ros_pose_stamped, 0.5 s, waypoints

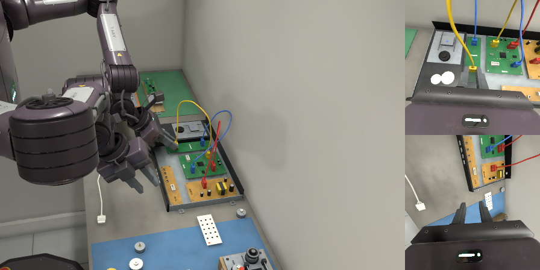R 404 -179 115, 51 2 -86, 86 -11 51, 30. L 521 64 34, 71 0 -71, 0 -100 0, 16. Base. Camera 296 -869 774, 26 76 -59, 96 -27 7
right_pose: {position: {x: 0.4044, y: -0.1791, z: 0.1146}, orientation: {x: 0.717, y: 0.644, z: 0.203, w: 0.170}}
right_gripper: {position: 0.0302}
left_pose: {position: {x: 0.5214, y: 0.0640, z: 0.0341}, orientation: {x: 0.924, y: 0.000, z: 0.382, w: 0.000}}
left_gripper: {position: 0.0162}
base: {forward: 0.0000, left: 0.0000, turn_left: 0.000}

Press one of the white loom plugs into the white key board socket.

right_pose: {position: {x: 0.4039, y: -0.1790, z: 0.1146}, orientation: {x: 0.717, y: 0.644, z: 0.203, w: 0.170}}
left_pose: {position: {x: 0.5201, y: 0.0638, z: 0.0355}, orientation: {x: 0.924, y: -0.001, z: 0.382, w: 0.000}}
left_gripper: {position: 0.0312}
base: {forward: -0.0001, left: 0.0000, turn_left: 0.000}
